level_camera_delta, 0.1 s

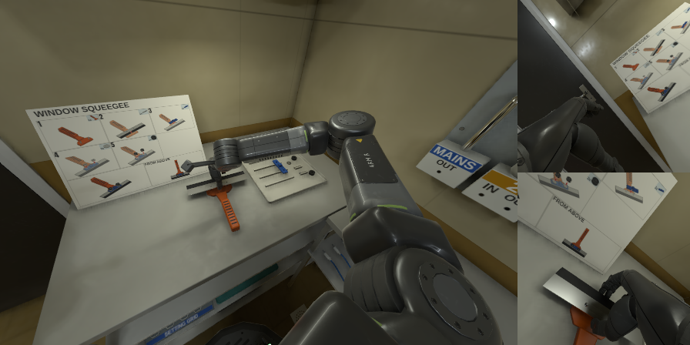R -118 468 456, 0 100 1, -42 -1 91, 44, tips 15 16 124, 23 75 125, 6 75 125, -10 42 58, -22 41 52. L -506 339 113, -29 85 44, 47 53 -71, 96, tips 15 12 123, 21 -106 124, 4 -106 125, -13 -107 122, -28 -104 102. Base. Head -39 36. Camera 1300, 5 67 74, 100 -8 0

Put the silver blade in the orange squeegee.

R499503501500500500486t501507499i500496499m500497499r500500500l501499501 L500500500500500500500t500500500i500500500m500500500
